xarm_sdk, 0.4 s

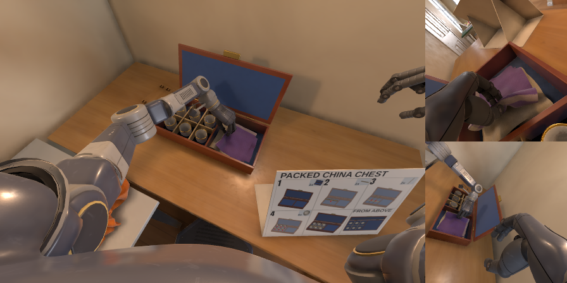R 428 -361 1198, 15 21 -97, 55 79 26, 42, tips 15 18 125, 24 75 125, 6 75 125, -10 40 66, -21 39 60. L 540 15 845, -6 -16 -99, 36 92 -17, 0, tips 17 -42 123, 24 -58 126, 6 -56 125, -10 -43 57, -22 -41 52. Base. Head 9 59. Camera 102 9 1476, 51 8 -86, 16 -99 0
right.set_servo_cartesian([428.1, -361.0, 1198.2, 165.0, 0.1, 145.0])
right.set_gripper_position(368)
right.move_thumb(14.8, 18.4, 124.6)
right.move_index(23.8, 75.0, 125.5)
right.move_middle(6.3, 75.0, 125.3)
right.move_ring(-9.9, 40.3, 66.2)
right.move_little(-21.2, 39.4, 59.6)
left.set_servo_cartesian([539.6, 15.2, 844.8, -170.3, 0.1, 158.4])
left.set_gripper_position(3)
left.move_thumb(16.7, -41.6, 123.1)
left.move_index(23.6, -57.9, 125.7)
left.move_middle(5.9, -55.9, 125.2)
left.move_ring(-10.4, -43.0, 56.8)
left.move_little(-22.0, -41.4, 51.6)
base.move(0.0, 0.0, 0.0)
head.move(9.0, 58.7)

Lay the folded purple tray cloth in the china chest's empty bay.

right.set_servo_cartesian([428.1, -360.8, 1198.2, 165.0, 0.1, 145.0])
right.set_gripper_position(370)
right.move_thumb(14.9, 18.6, 124.6)
right.move_index(23.7, 74.8, 125.5)
right.move_middle(6.2, 74.8, 125.3)
right.move_little(-21.0, 39.4, 59.7)
left.set_gripper_position(123)
left.move_thumb(14.5, -32.6, 124.8)
left.move_index(23.6, -60.9, 125.7)
left.move_middle(5.9, -60.9, 125.1)
left.move_ring(-10.3, -41.5, 63.0)
left.move_little(-21.5, -39.6, 57.9)
